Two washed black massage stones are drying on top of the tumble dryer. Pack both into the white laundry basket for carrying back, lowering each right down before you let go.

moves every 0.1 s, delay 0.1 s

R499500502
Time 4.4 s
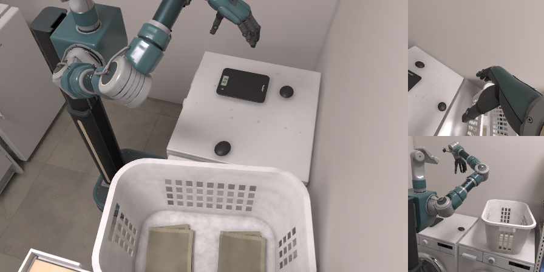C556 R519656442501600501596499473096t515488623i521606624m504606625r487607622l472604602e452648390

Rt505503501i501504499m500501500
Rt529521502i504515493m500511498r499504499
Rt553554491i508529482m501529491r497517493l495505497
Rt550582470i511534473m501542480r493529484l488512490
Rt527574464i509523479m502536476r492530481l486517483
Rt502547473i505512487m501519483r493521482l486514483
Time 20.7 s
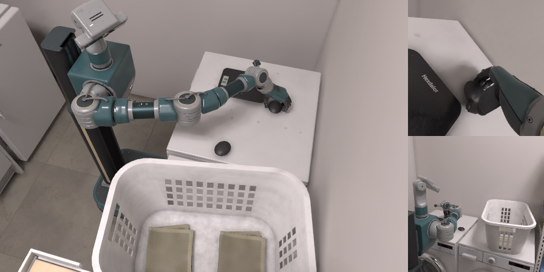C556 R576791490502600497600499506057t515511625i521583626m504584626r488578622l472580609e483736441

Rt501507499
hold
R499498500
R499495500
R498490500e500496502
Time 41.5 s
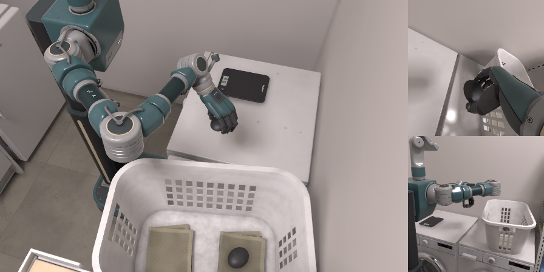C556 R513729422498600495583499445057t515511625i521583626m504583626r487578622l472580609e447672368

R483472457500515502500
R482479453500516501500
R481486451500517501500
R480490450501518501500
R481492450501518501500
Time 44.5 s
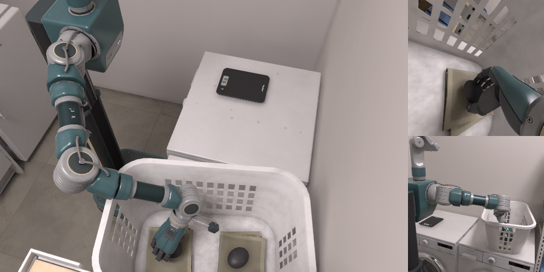C556 R473780333494599511444506417056t515512624i521583626m504583626r487578622l472580609e418689355

hold
hold
hold
hold
R499498502
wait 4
R499501501
R499503501
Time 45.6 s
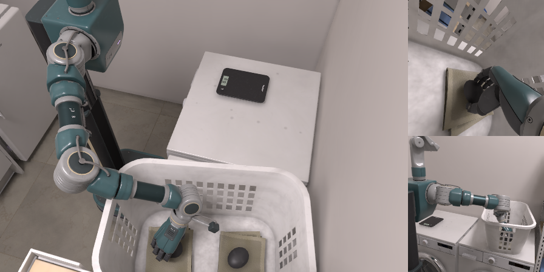C556 R473780333494599511444506417056t515512624i521583626m504583626r487578622l472580609e418690355

R499504502
R500503502
R500503501
R499503501
R499504501
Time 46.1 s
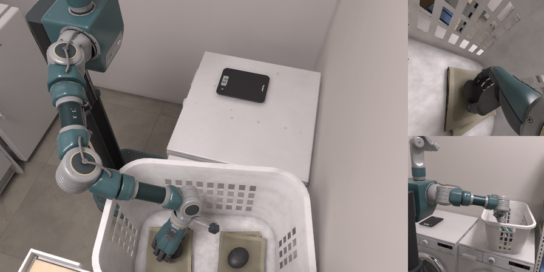C556 R473783333494599511444505417056t515512624i521583626m504583626r487578622l472580609e419691356

R499504501
R499503502
R499503502
R499503502
R499504501
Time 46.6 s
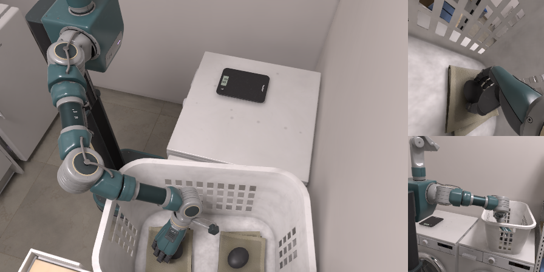C556 R473785333494599511444506417056t515512624i521583626m504583626r487578622l472580609e420692356

R499504501
R500504501
R499498501
Rt500507499i500496499m500497499r500499500l500498500
hold
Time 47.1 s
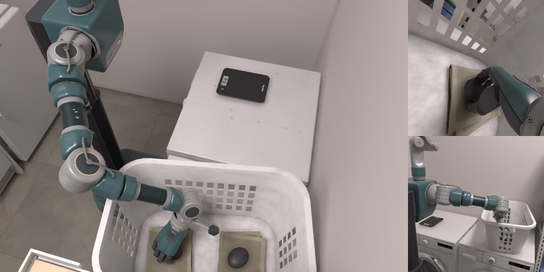C556 R473786333494599511444505417054t515513624i521582626m504581626r487578622l472580609e421693357

Rt500508500i500496500
R500499502i500496500m500498500l500499500
hold
Rt500507499m500498500
Rt500503499i500499500m500501500r500502500l500503500
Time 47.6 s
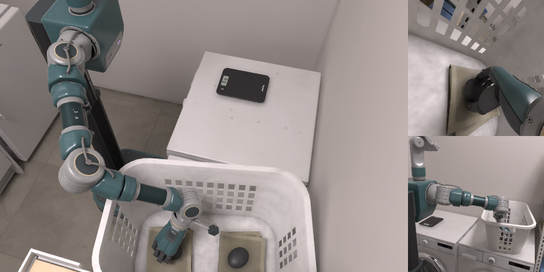C556 R473786333494599511444505417052t516514625i521582625m504580625r487578622l472578609e420692357

R500497502t499494500i500506501m500508500r500509500l500511500
R500496502t499484500i500512500m500515500r500513500l501515499
R500495502t500484500i500513500m500514500r500515499l500514497
R499495501i500511499
R498493500t500496500i500505500l500504498
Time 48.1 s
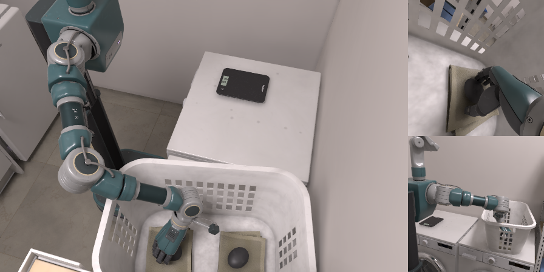C556 R474785334494599511444506417078t515500625i521594626m504594625r487593622l472594607e420692356

R498484500i500501500
R499471500i500498500
R501458500
R501450500
R502446500
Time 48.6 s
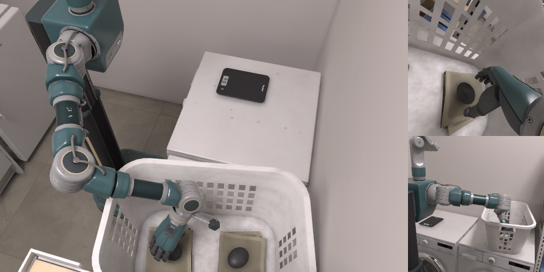C556 R473774333494599510444505417082t515498625i521595625m504596625r487596621l472596606e416687355

R502445500
R503445500
R503445499
R503445499
R502445499
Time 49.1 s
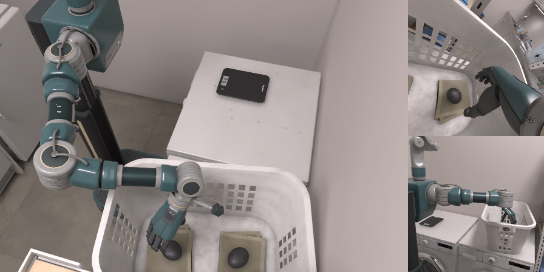C556 R475746332494599511444506417082t515498625i521595625m504596625r487596621l472596606e411679353

R503445499
R503446499e504484501
R503451499e505478502
R502458500e504474503
R501470500e503478503
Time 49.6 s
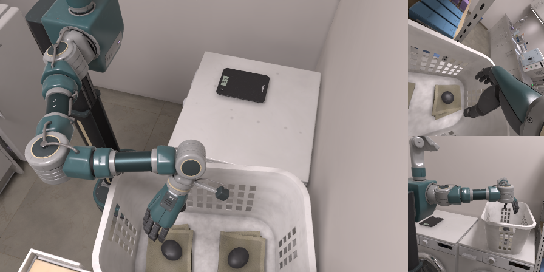C556 R477717331494599511444506417082t515498625i521595625m504596625r487596621l472596606e411671353

R501481500e503485502
R500491501e502493501
hold
hold
R499499502499500500500
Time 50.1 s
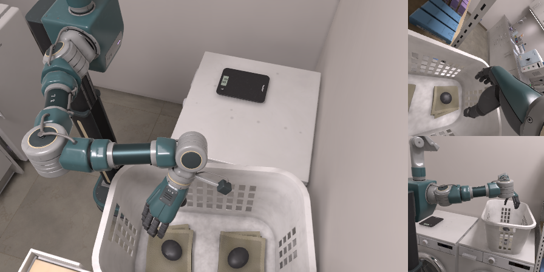C556 R477710330494599511444506417082t515498625i521595625m504596625r487596621l472596606e412664354

hold
hold
hold
hold
hold
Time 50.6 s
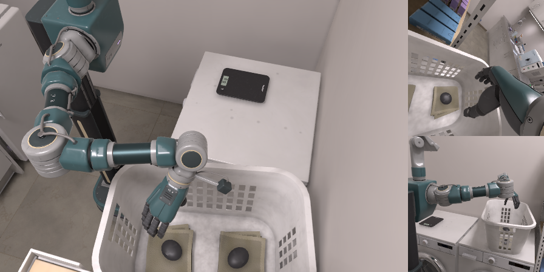C556 R477710330494599510444505417082t515498625i521595625m504596625r487596621l472596606e412664354

hold
hold
hold
hold
hold
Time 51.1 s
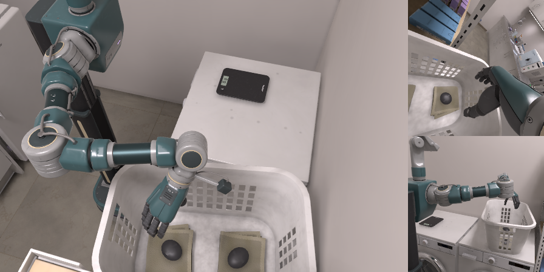C556 R477710330494599510444505417082t515498625i521595625m504596625r487596621l472596606e412664354

done
